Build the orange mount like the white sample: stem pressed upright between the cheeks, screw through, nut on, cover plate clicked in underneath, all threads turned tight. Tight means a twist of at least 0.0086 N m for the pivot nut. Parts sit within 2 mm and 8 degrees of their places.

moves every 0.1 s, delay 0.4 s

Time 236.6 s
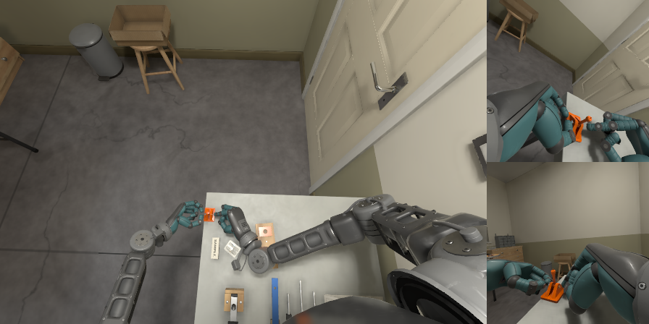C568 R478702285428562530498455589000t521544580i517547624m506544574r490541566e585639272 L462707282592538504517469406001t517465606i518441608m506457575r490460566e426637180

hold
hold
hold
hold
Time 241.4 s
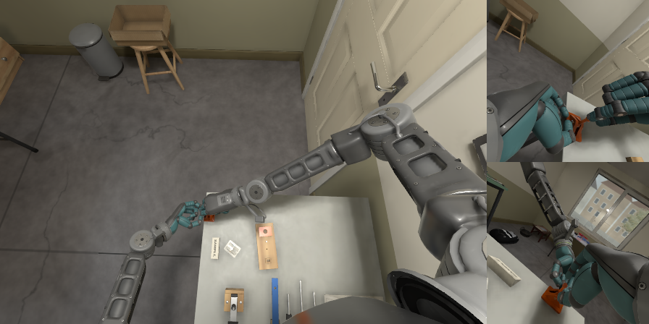C568 R471694285463593493409463484017t515524624i516569626m506543574r490540566e580606314 L462707282592538504517469406001t517465606i518441608m506457575r490460566e426637180

R498508501
R498511501
R499514500
R499513499
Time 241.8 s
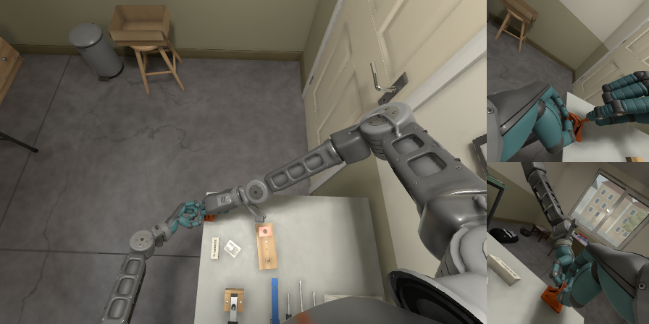C568 R470694286463593493409462485017t515524624i516569626m506543574r490540566e580607313 L462707282592538504517469406001t517465606i518441608m506457575r490460566e426637180

R500510499
R501506500
R501503501
R500501501
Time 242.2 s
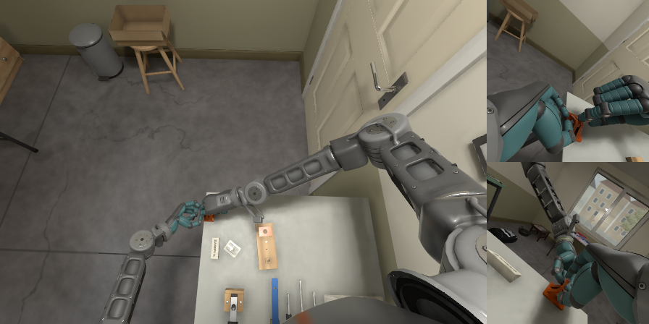C568 R470698286463593494409462486017t515524624i516569626m506543574r490540566e580612310 L463707282592538504517469406001t517465606i518441608m506457575r490460566e426637180

hold
hold
Rt500506500i500494500
R500501500
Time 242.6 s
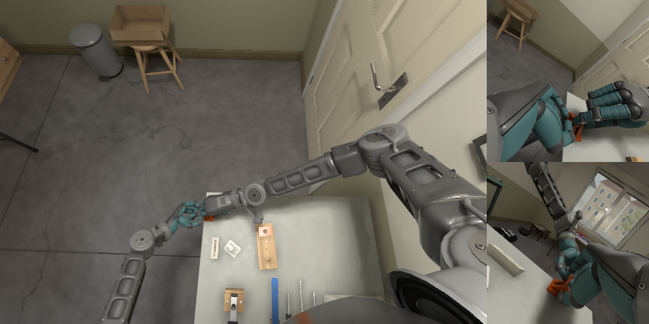C568 R470701286463593493409462486017t515524624i516569626m506543574r490540566e582615307 L462707282592538504517469406001t517465606i518441608m506457575r490460566e426637180

Rt500506500i500494500
R499501500t500504500i500494500
Rt500504500i501494500
Rt500501499i500497499
Rt500506498i501494498m500500499r500500499
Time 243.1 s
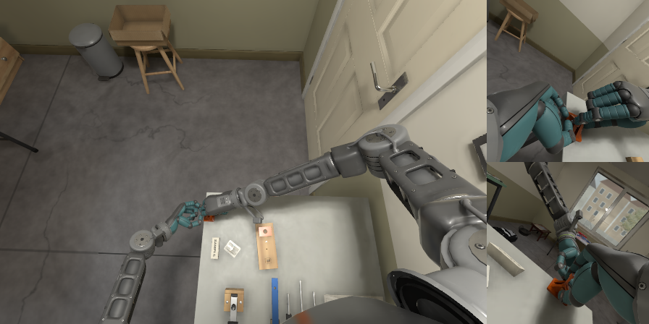C568 R470701286463593494409462486010t515529624i516564626m506543574r490540566e582616307 L462707282592538504517469406001t517465606i518441608m506457575r490460566e426637180

Rt501511497i501490497m500500497r500500497
R500501500t501513496i502488496
Rm500500497r500500497
Rt501511497m500500497r500500497
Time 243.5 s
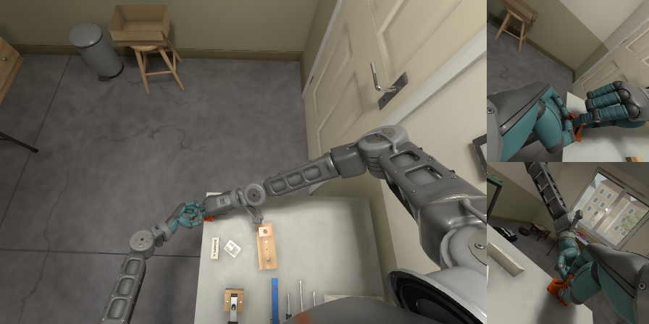C568 R470701286463593494409462486007t515530625i516561626m506543574r490540566e582616307 L462707282592538504517469406001t517465606i518441608m506457575r490460566e426637180

Rm500500497r500500497
Rm500500497r500500497 L500500500501500500500
L500499501507501500500
Rm500500497r500501497 L500499501513502499500
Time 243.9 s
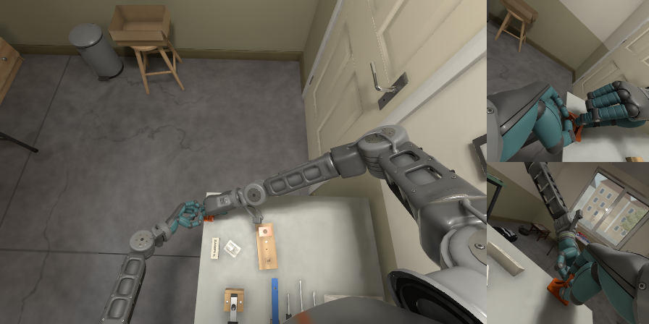C568 R470701286463593494409462486003t515533624i516559625m506544571r490540563e581616307 L462707282592538504517469406001t517465606i518441608m506457575r490460566e426637180

L501500500516501498500
Rt502510497m500500497r500501498 L501500500517500497500
L501500499517500497500
Rm500501498r500501499 L500500499517500497500
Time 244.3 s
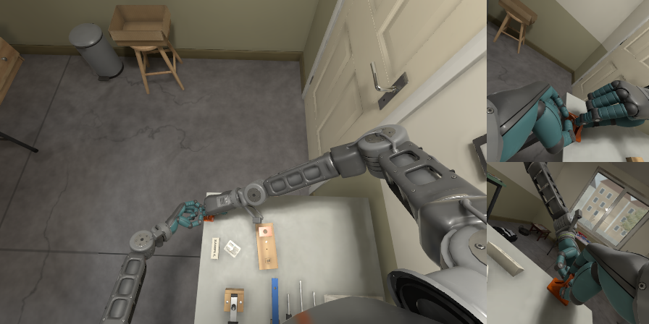C568 R470701286463593494409462486003t515533624i516559625m507544567r490540559e581616307 L462707282592538505516473405001t517465606i518441608m506457575r490460566e427638180

L501501499517500498500
L501501499517500498500
L500500499517500497500
L500500499516501497500
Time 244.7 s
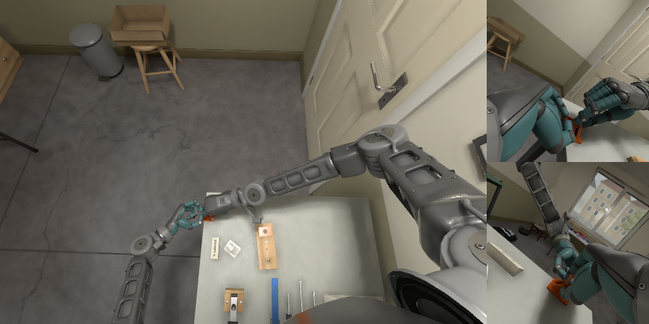C568 R470701286463593494409462486003t515534624i516559625m507544564r490542557e581616307 L463707282594533513515497401001t517465606i518441608m506457575r490460566e436641181

L501501500516501498500
L501500500516500498500
L501500500510500498500
hold
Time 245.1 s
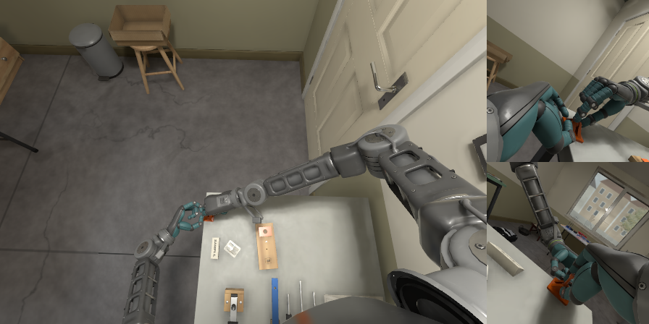C568 R470701286463593494409462486004t515534624i516559625m507545563r490542556e581616307 L463707282594525521515521403001t517465606i518441608m506457575r490460566e442643188

hold
Lt500501501
L501501500499501500500
L501500500493502501500t500499499i501503498m500500499r500500499
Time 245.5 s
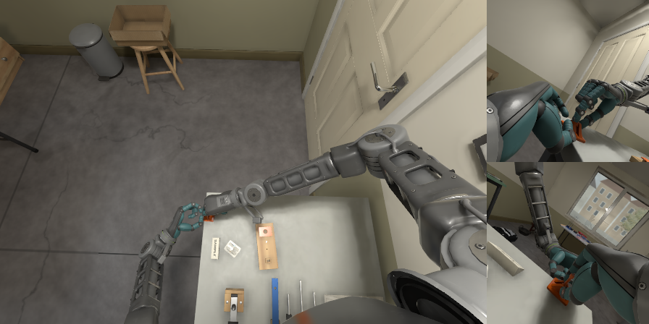C568 R470701286463593494408462486004t515534624i516559625m507545563r490542556e581616307 L463706282595518525516540410000t518464606i518441608m506457575r490460566e443641200

L501500500486503502500t500497498i501505497m500500497r500500497
L501500499482504502500t500496498i501504498
L500499501482504502500m500500497r500500497e485499479
Rt503509498r500501500 L500499502482504503500t499503502i499497502m500500502r500500503
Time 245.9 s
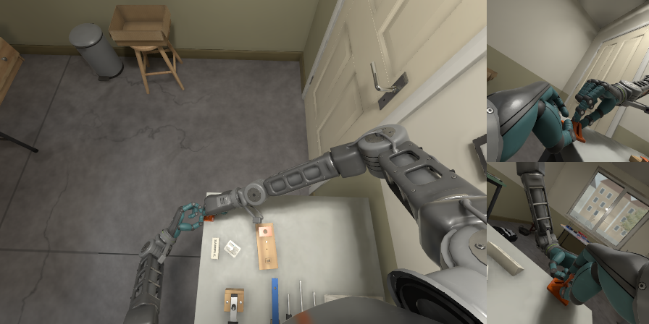C568 R470701286463593494409462486004t515534624i516559625m507545563r490542556e581616307 L463706282595518523515539409000t518464606i518441608m506457575r490460566e443642199

L499499501482504503500t500502501i500500501m500500502r500500503
L500500500482504502500t499502502i499498502m500500502r500500503
L500500501481504502500t500500501m500500501
L501501501481504502500
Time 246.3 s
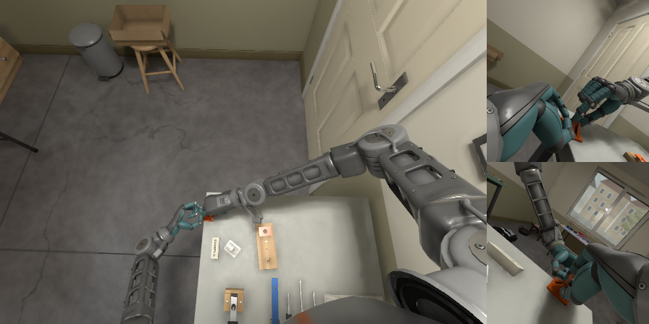C568 R470701286463593494409462486003t515534623i516559625m507545563r490542556e581616307 L463706282596525514509518402000t518461604i519445606m506457571r490460562e440642191

L502501501482504503500
L503501501485504502500
L502501500488503502500
L501501500493501501500
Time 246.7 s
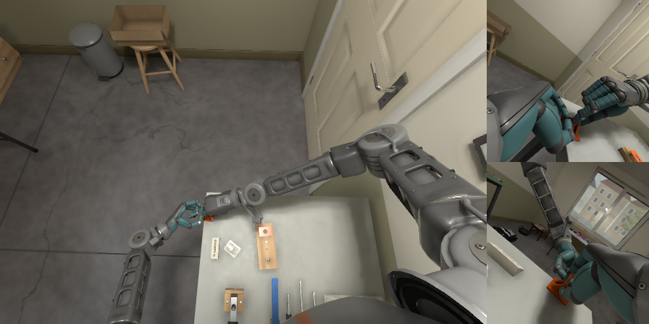C568 R470701286463593494409462486004t516534624i516559625m507545563r490543556e581615307 L463706282596529500503491400000t517463606i519443608m506457573r490460566e432640188

hold
hold
L501500499
hold
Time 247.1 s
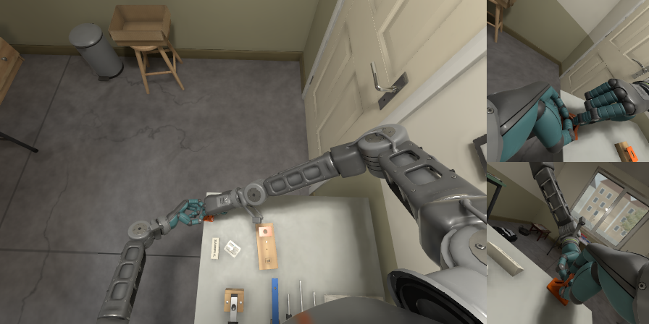C568 R470701286463593494409462486004t516534624i516559625m507545563r490543556e581615307 L464707282594531488498469405000t518463606i518443608m506457574r490460566e427637190

L498500499
L494500500499501499500
L489500502498501494500
L487499503496501488500
L489499503496501487500
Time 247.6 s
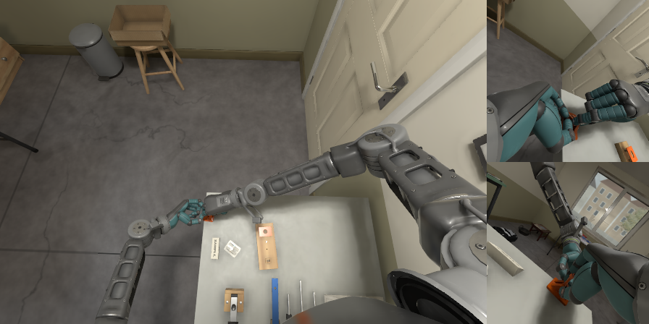C568 R470701286463593494409462486004t516534624i516559625m507545563r490543556e581615307 L464707282594531488498467406000t518463606i518443608m506457574r490460566e427637190

L491499502497501490500
L495500501498501494500
L498500500499500498500
hold
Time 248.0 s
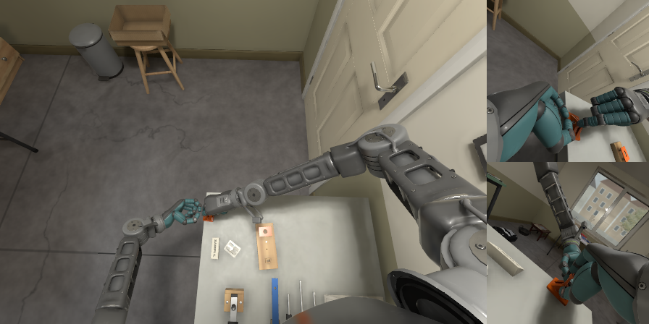C568 R470701286463593494409462486004t516534624i516559625m507545563r490543556e581615307 L460706282597519485493464407000t518463606i518443608m506457574r490460566e427637196

hold
Lt499497503i501503500
hold
Lt499497503
